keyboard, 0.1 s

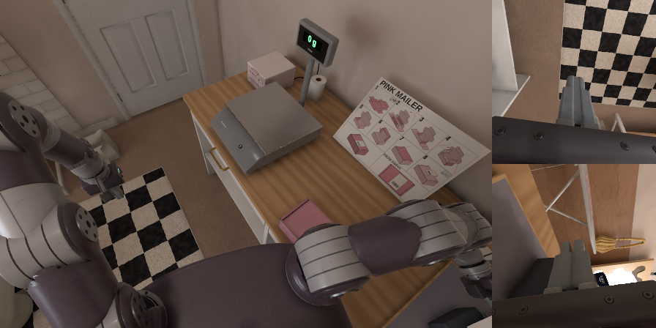R 669 744 -4, 34 17 -93, 6 -99 -16, 4. L -416 672 339, -1 100 2, -90 0 -44, 0. Base. Camera 1673, -2 83 55, 100 2 0

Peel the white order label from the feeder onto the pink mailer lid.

R> d6 r15 w6 q1 x4
